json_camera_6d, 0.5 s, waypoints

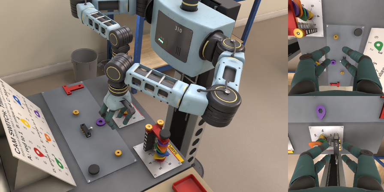R -105 -51 1194, -9 75 66, -52 -60 61, 30, tips 19 -24 131, 19 23 131, -19 22 131, -19 -23 131. L -93 83 981, -10 75 66, -83 30 -47, 28, tips 18 22 131, 19 -22 131, -19 -22 132, -19 22 131. Camera 887, 9 -75 -65
{"right": {"position": [-0.105, -0.051, 1.194], "rotation": [-0.848, 0.289, -0.445, -0.523, -0.598, 0.607], "gripper": 0.030, "thumb": [0.019, -0.024, 0.131], "index": [0.019, 0.023, 0.131], "middle": [-0.019, 0.022, 0.131], "ring": [-0.019, -0.023, 0.131]}, "left": {"position": [-0.093, 0.083, 0.981], "rotation": [0.548, 0.590, -0.593, -0.831, 0.303, -0.467], "gripper": 0.028, "thumb": [0.018, 0.022, 0.131], "index": [0.019, -0.022, 0.131], "middle": [-0.019, -0.022, 0.132], "ring": [-0.019, 0.022, 0.131]}}

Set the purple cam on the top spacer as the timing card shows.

{"right": {"position": [-0.145, -0.016, 1.133], "rotation": [-0.995, -0.094, -0.028, 0.040, -0.652, 0.757], "gripper": 0.036, "thumb": [0.019, -0.027, 0.131], "index": [0.019, 0.026, 0.131], "middle": [-0.019, 0.026, 0.131], "ring": [-0.019, -0.025, 0.131]}, "left": {"position": [-0.093, 0.083, 0.981], "rotation": [0.548, 0.590, -0.593, -0.831, 0.303, -0.466], "gripper": 0.028, "thumb": [0.018, 0.022, 0.131], "index": [0.019, -0.022, 0.131], "middle": [-0.019, -0.022, 0.132], "ring": [-0.019, 0.021, 0.131]}}
